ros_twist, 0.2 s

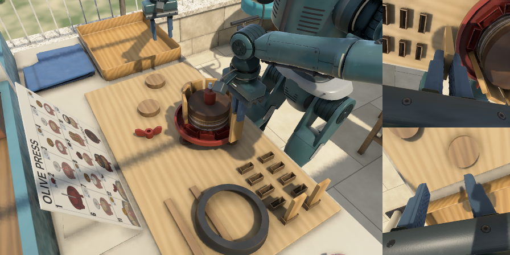R 390 -331 221, 0 0 -100, 98 -18 0, 47. L 395 126 196, 0 1 -100, -1 -100 -1, 9. Base. Camera 768 524 694, -35 -61 -71, -86 51 -1

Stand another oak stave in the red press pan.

right_twist: {linear: {x: 0.000, y: 0.000, z: 0.000}, angular: {x: 0.00, y: 0.00, z: 0.00}}
right_gripper: {position: 0.047}
left_twist: {linear: {x: -0.003, y: -0.150, z: -0.007}, angular: {x: 0.00, y: 0.00, z: 0.00}}
left_gripper: {position: 0.000}
cmd_vel: {linear: {x: 0.000, y: 0.000}, angular: {z: 0.00}}
